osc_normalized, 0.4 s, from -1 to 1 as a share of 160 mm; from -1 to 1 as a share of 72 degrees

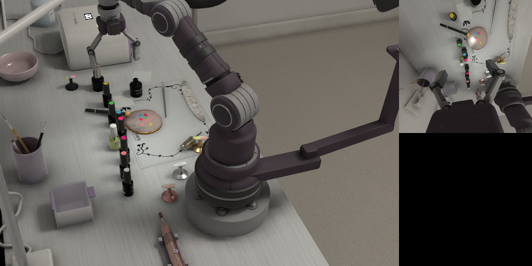R 297 154 192, -2 -2 -100, 3 -100 2, 80. Camera -694 312 831, 72 -26 -65, -32 -95 3

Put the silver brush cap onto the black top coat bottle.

[-0.259, -0.209, -0.418, -0.190, 0.142, 0.285, 0.44]
